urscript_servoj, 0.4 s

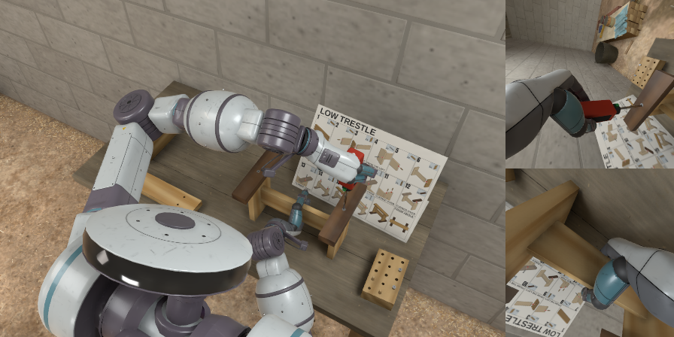R joints 40 10 -42 125 156 77 38, 677 20 99, 98 7 17, 17 2 -99, 25, tips 22 29 150, 29 81 151, 7 66 151. L joints 118 33 -69 125 65 -62 -16, 633 -118 378, 70 -11 -71, 14 99 -2, 35, tips 16 -29 153, 23 -84 153, 6 -85 153. Torso joints 409. Base. Camera -73 -300 1222, 53 36 -77, 51 -86 -4
servoj([0.7055, 0.1685, -0.7381, 2.1833, 2.7187, 1.3446, 0.6656]) # right
rq_move(202) # right
set_thumb([0.022, 0.029, 0.150]) # right
set_index([0.029, 0.081, 0.151]) # right
set_middle([0.007, 0.066, 0.151]) # right
servoj([2.0564, 0.5702, -1.2043, 2.1762, 1.1372, -1.0885, -0.2871]) # left
rq_move(180) # left
set_thumb([0.016, -0.029, 0.153]) # left
set_index([0.023, -0.084, 0.153]) # left
set_middle([0.006, -0.085, 0.153]) # left
set_torso([0.409])
set_base([0.000, 0.000, 0.0000])

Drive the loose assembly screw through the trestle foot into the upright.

servoj([0.7068, 0.1714, -0.7397, 2.1866, 2.7228, 1.3507, 0.6575]) # right
rq_move(235) # right
set_thumb([0.025, 0.072, 0.136]) # right
set_index([0.029, 0.065, 0.148]) # right
set_middle([0.007, 0.057, 0.148]) # right
servoj([2.0594, 0.5681, -1.2072, 2.1776, 1.1313, -1.0936, -0.2879]) # left
rq_move(213) # left
set_thumb([0.020, -0.080, 0.132]) # left
set_index([0.029, -0.051, 0.141]) # left
set_middle([0.007, -0.067, 0.147]) # left
